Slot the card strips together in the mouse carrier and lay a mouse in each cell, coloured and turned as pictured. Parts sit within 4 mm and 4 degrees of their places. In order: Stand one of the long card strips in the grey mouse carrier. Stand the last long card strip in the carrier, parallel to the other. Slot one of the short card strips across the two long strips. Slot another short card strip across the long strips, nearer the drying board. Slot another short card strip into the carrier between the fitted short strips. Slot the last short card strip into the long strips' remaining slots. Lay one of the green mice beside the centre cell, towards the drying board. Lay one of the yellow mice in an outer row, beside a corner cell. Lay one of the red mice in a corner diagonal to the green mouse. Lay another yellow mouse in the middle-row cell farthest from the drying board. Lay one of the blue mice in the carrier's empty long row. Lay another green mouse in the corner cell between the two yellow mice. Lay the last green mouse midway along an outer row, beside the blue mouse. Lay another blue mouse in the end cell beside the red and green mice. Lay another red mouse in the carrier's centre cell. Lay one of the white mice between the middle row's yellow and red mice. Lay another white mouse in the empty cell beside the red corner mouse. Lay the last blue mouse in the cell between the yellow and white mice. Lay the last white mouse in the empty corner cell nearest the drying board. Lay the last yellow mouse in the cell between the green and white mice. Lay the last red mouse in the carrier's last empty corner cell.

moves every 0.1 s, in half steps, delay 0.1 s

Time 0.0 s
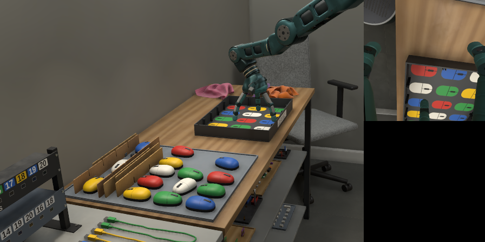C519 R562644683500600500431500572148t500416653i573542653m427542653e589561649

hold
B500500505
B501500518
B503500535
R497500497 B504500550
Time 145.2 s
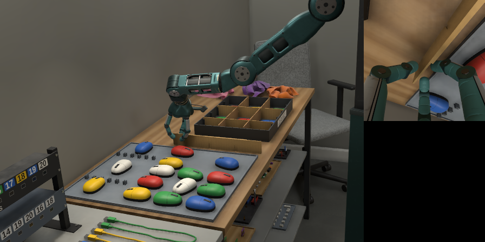C519 R485664691484598507459500409025t500480652i518510652m482510652e548592650

R500500500
hold
hold
R501500502t500503500i498499500m503498500
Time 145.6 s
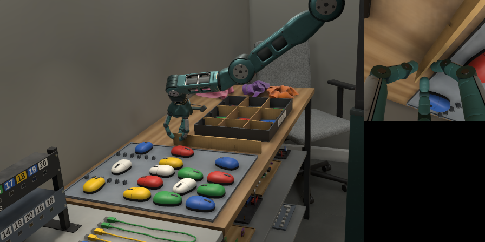C519 R485664692484598508459500409025t500480652i518510652m482510652e547591651

R503500503t500504500i496498500m504498500
R503500503t500504500m504498500
Rt500504500i496498500m504497500
Rt500504500i496498500m504498500
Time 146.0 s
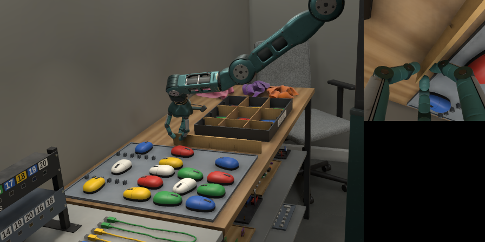C519 R485664692484598507459500409017t500484652i515509652m485508652e548591651

Rt500504500i496498500m504497500
R501498504t500504500i496498500m505497500
R502498508t500504500i496498500
R506498513t500502500i496497500m505497500
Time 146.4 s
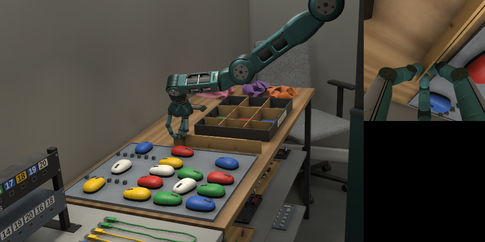C519 R485664693484598508459500409007t500488653i511506653m490506653e548591651

R507496517t500499500i495497500m500500499
R511498522i494497499m500500499
R513498527t500503499i498499499m503498499
R514500529t500511495i489494492m513493493
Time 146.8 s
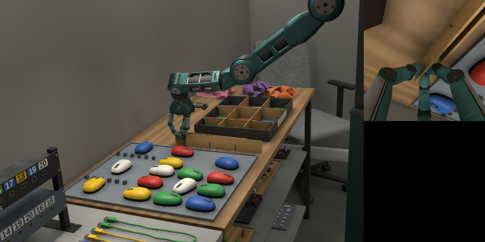C519 R487663697484598507459500409005t500487653i507504653m491505652e549592653

R513500527t500518491i480489485m522487486
R512502524t500522487i475485479m527485479
R509502520i476486480
R506504513t500521487i476486481m525486480
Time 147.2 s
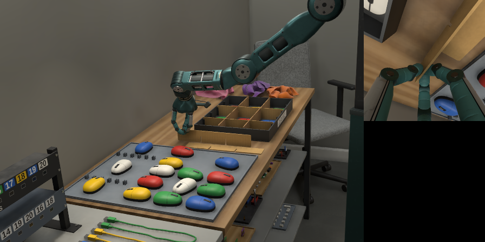C519 R490663703484598507458500409000t500489652i506503651m494503652e551592656

R503504510
hold
hold
hold
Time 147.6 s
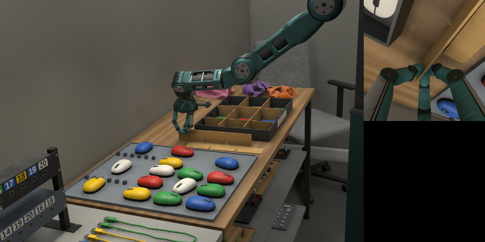C519 R490664704484598507459500409000t500490652i506503651m494503652e551592657

Rt500511494i487493491m513492491
Rt500500501i499500500m501500500
Rt500499500i501500500m499500500
Rt500499500i501501500m499501500
Rt500499498i501501499m499501499
Rt500498499i502501499m498501499
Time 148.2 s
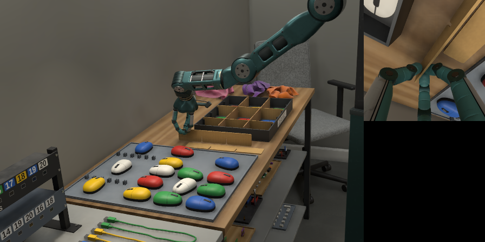C519 R490664704484598508459500409004t500487653i507504652m493504652e551592657

Rt500493499i507504500m492505500
Rt500493500i507504501m490505501
Rt500496500i506504501m493504501
Rt500501501
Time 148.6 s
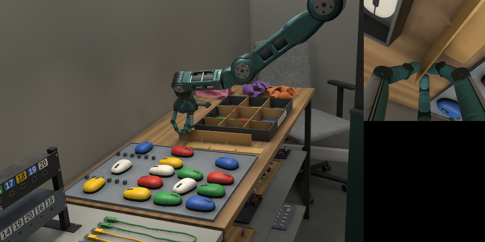C519 R490664704484598508459500409016t500481652i512507652m487508652e551592657

R506500498
R513500494499500498500
R526500489499500496500
R539496483496500495500
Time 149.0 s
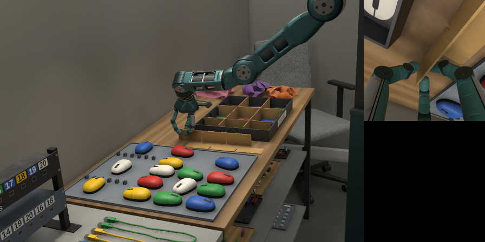C519 R492664704485599507458500409020t500482653i515509652m484509652e552594656

R551498477495500491500
R559498475494500489500
R562498471494500489500
R564498471497500490500
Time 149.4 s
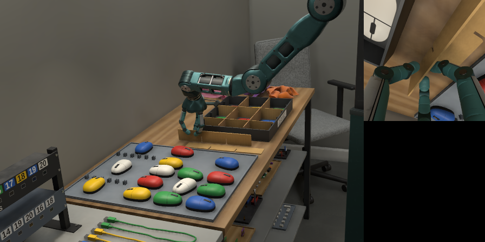C519 R502663699490599504459500409020t500482653i515509652m484509652e560603652

R560498472497500490500
R553498476495500491500
R543498482495500491500
R532500488
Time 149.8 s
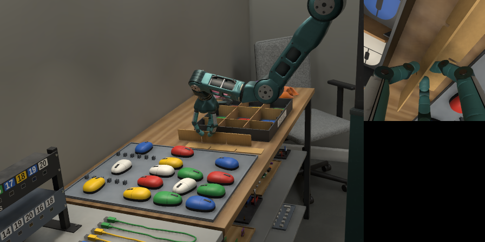C519 R515663693496600501458500409020t500482653i516509652m484509652e570611648

R517500493499500496500
hold
hold
hold
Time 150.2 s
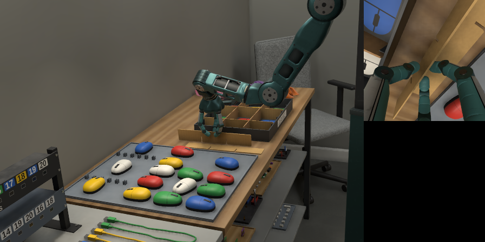C519 R520663691500600500459500409020t500482653i516509652m484509652e572612647

hold
Rt500504499i498499500m502499500
Rt500506499i496498500m504498500
Rt500506500
Rt500504500i496498500m504497500
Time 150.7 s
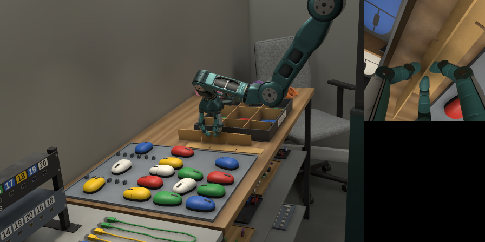C519 R520663691500600500459500409016t500485652i514508652m485509653e572612647

Rt500504500i496498500m504497500
Rt500505500i496498500m504497500
Rt500500499i499500500m505497500
Rt500499499m506497499
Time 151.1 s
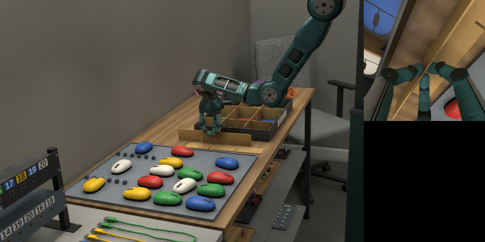C519 R520663691500600500459500409008t500489653i511506653m489507653e572612647

Rm506496499
Rt500505498i494497497m505497497
Rt500514494i485491491m513492491
Rt500521488i477486483m521488483
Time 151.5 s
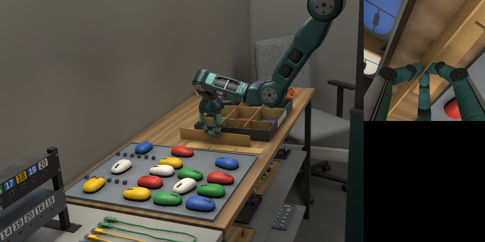C519 R520663691500600500459500409005t500488652i510506652m493504653e572612647

Rt500523486i477486482m523486481
Ri479487484
Rm522487483
R500492500t500521488i480487485m521486483
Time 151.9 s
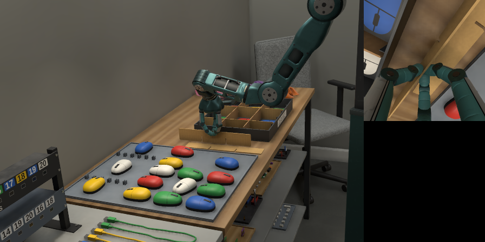C519 R520663691500600500459500409000t500490652i507504650m494503651e572612647

R500482500i480487485m521486483
R500466500i480487485m521486483
R500450500t500521487i480487485m521486483
R500436500i480486485m521486483
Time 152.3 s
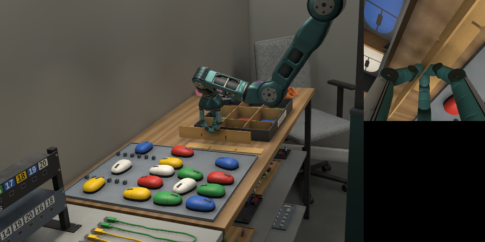C519 R520659691500600500458500409000t500490652i506504651m494503651e572612647

R502432499i480486485m521485483
R500456500i481486485m520485483
Ri481486484m520485483
R500500500i481486484m520485483
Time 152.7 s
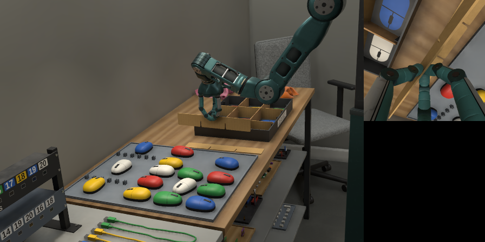C519 R520646691500600500458500409000t500490652i506504651m494503651e569610648

Ri481486485m520485483
Ri481485485m520484483
R500494500t500522487i481485485m520484483
R503488503i481485485m519484484
R515488520i482485484m519484483
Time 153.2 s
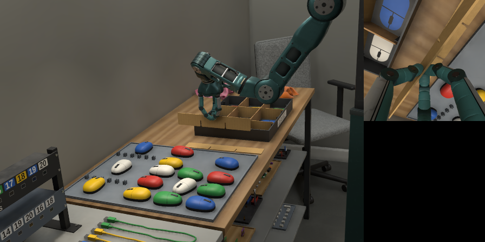C519 R520646691500600500459500409000t500490652i506504651m494503651e569610648

R531490543i482485484m519484483
R545492561499500498500i482485484m519483483
R554492575i482485485m519483484
R562494587t500522486i482484485m519483483
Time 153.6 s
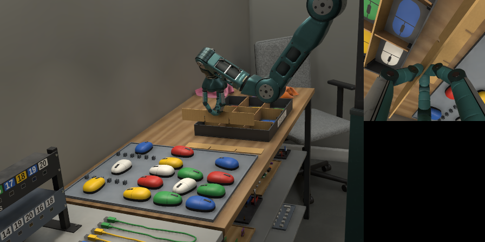C519 R526643699500600500459500409000t500490652i506504651m494503651e571610652

R568496594502498499500i482484485m518483484
R570498593i482484485m518483484
R569500591504498499500i483484485m518483484
R566502586504498499500i483484485m518483484
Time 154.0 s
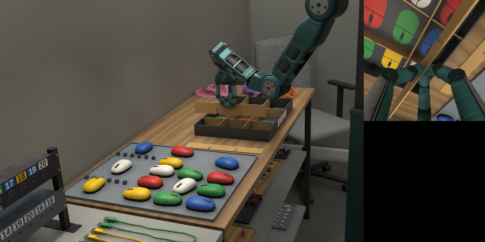C519 R540643719501600500459500409000t500490652i506504651m494503651e577610661

R559504580504498499500i483484485m518483484
R549508566i483484485m518483484
R537514549502498499500i483484485m518483484
R519518527i483484486m517483484
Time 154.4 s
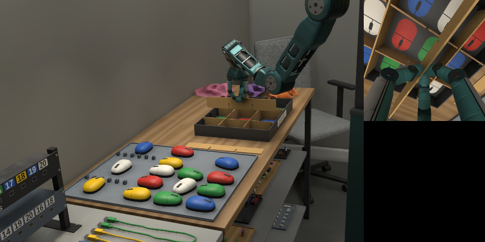C519 R553644736501600502461502408000t500490652i506504651m494503651e582608669

R505518509501498497500i483484486m517483485
R500512500i484484486m517483485
Ri484484486m517483485
Rt500523486i484484486m517482485
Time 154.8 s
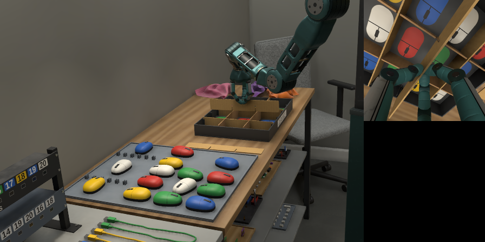C519 R556647740503600502462503408000t500490652i506504651m494503651e583608670

Ri484484486m517482485
R499502498i484484486m516482485
R497504499i484484486m516482485
R496506499i484484486m516482485
R497508499t500523485i485484486m516482485
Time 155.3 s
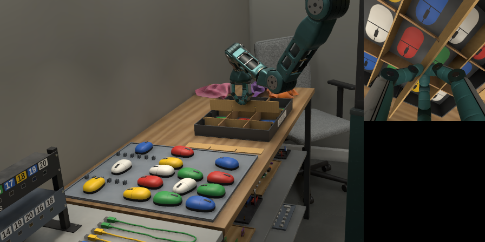C519 R556648739503600502462503408000t500490652i506504651m494503651e583608669

R500510500i485484486m516482485
R500512500499502498500i485484486m516482485
R500512500i485484487m516482485
R498508501i485484487m515482485
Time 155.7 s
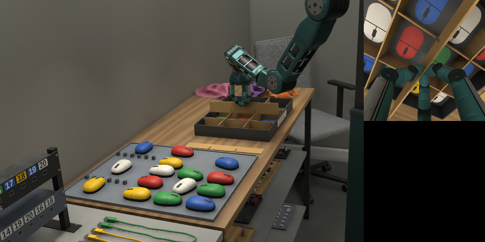C519 R556650739503600502461503408000t500490652i506504651m494503651e583608669

R499504503i485484487m515482485
R499504503i485483487m515482485
R500506500501500502500i486483487m515482486
R502508499i486483487m515482486
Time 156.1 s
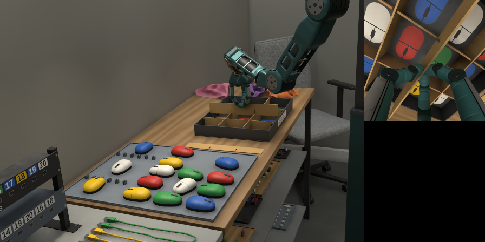C519 R555651740503600502461503408000t500490652i506504651m494503651e583608669

R504510499501500504500i486483487m515482486
R503514497i486483487m514482486
R501516497501500504500i486483487m514481486
R500510500i486483488m514481486
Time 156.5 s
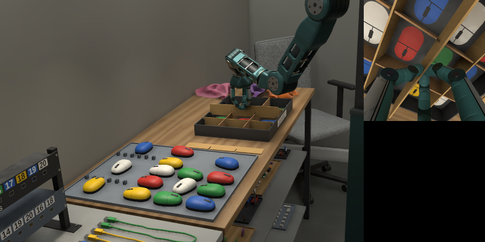C519 R556654739501600503461503408000t500490652i506504651m494503651e584609668

R500504500i487483488m514481486
Ri487483488m514481486
Ri487483488m514481487
R500502500i487483488m514481487
R500510500i487483488m513481487
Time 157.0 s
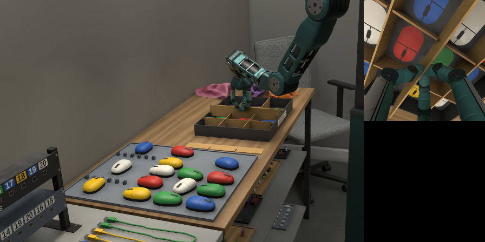C519 R556655739500600503461503408000t500490652i507504651m494503651e585610668

R500520500i487483488m513481486
R500524500i487483488m513481486
R500522500i488483488m513481486
R500518500t500524485i488483488m513481487
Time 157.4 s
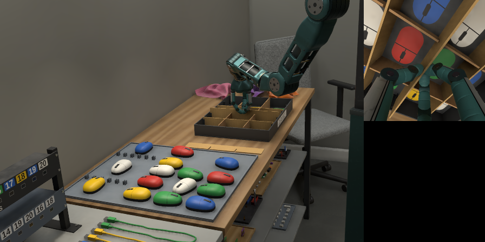C519 R556659740500600503461503408000t500490652i507504651m494503651e585610667

R500514500i488483488m513481487
R500510500i488482488m513481487
R500506500t500524484i488482488m513481487
Ri488482488m513481487
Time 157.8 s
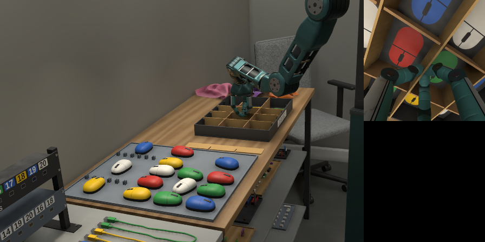C519 R556662740500600503461503408000t500490652i507504651m494503651e585610667

Ri488482488m513481487
Ri488482488m513481487
Ri488482488m513481487
Rt500518489i489490492m512489491
Rt500506497i497495498m503495498
Rt500499500i501500500m499500500
Rt500499500m499501500
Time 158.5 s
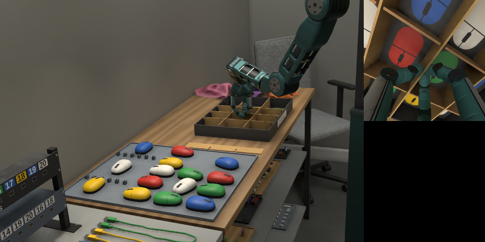C519 R556662740500600503461503408001t500489652i507504651m494504652e585610667

Rt500499499i502501499m498501499
R500502500t500499500i502501500
Rt500495499i506503500m493504500
Rt500488500i513507501m486508501
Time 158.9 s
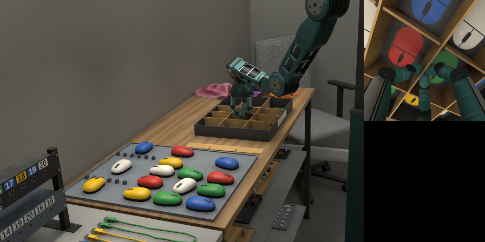C519 R556662740500600503461503408006t500486652i509505651m492505651e585610667

Rt500483500i516509501m483510501
R500500500t500482501i517510502m483510501
Rt500483500i517510501m484509500
Rt500483500i517510500m484509500
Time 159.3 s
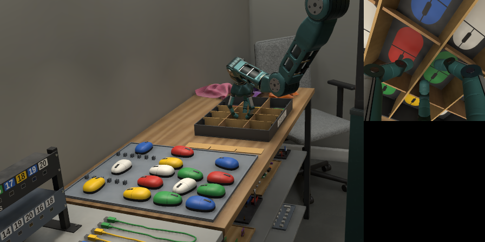C519 R556662740500600503461503408045t500467653i526515652m474515652e585610667

Rt500485500i515509500m485509500
Ri513507500m488507500
Ri512507500m489506500
Ri512507500m488507500
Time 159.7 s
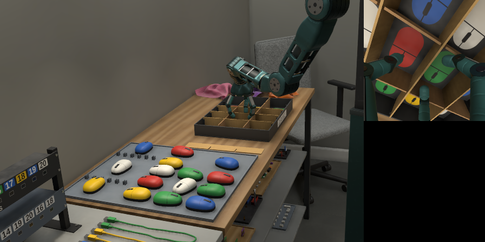C519 R556662740500600503461503408073t500450653i537521652m464521652e585610667

Ri513508500m487507500
Ri514508501m486508501
Ri515509500m485509501
Ri516509500m484509501
Ri516509500m484509500
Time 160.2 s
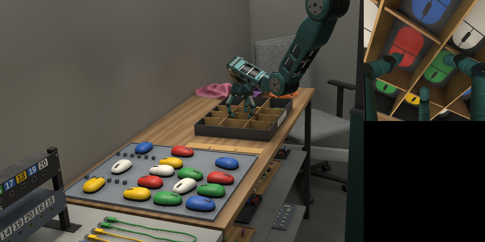C519 R556661740500600503461503408075t500450653i538522652m462522652e585610667

Ri517510500m483510500
Ri518510500m482510500
Ri518511500m481511500
Ri519511499m481511499
Ri519511499m480512499
Ri520512499m479512499
Rm479512499
R501508497i521512499m478513499
R501492497i522512499
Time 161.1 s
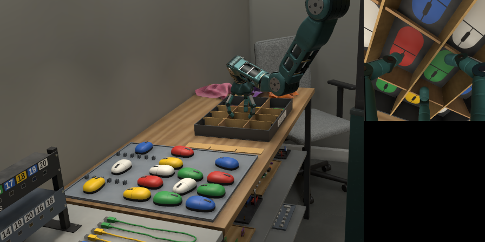C519 R556661740499600503461502408078t500450653i540523652m461523652e585610668

R499476496m478513498
R489468478501500497500i521512498m480512498
R480462456
R472470431499502498500i507504499m495503499
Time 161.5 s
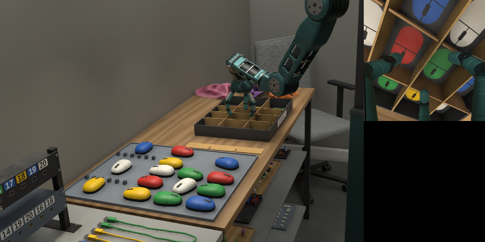C519 R555657738500600503461503408096t500450653i551530653m449529652e585611666

R463478419501502497500i488493501m512493501
R460488408501502497500i484491501m516491501
R457492400499502498500i486492501m513492501
R454496395499502498500
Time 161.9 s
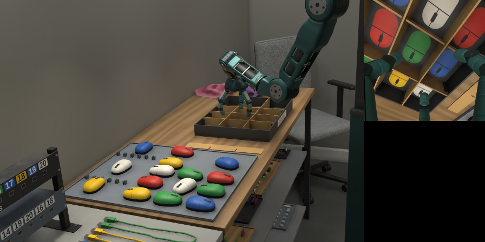C519 R547652721502600504460505409095t500450653i551529652m450529652e583614657

R454502391501500497500
R454508391i498499500
R457512394
R460520404499498503500
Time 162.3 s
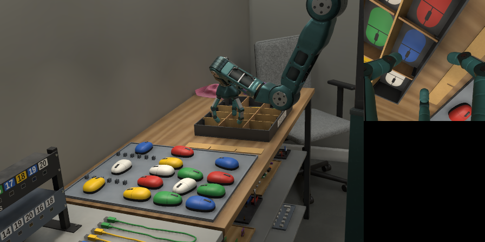C519 R537652698503600506460507409084t500450653i544525653m456525653e582617646

R466526414497498503500
R473534429491498505500
R481536447489498506500
R489524472490498503500
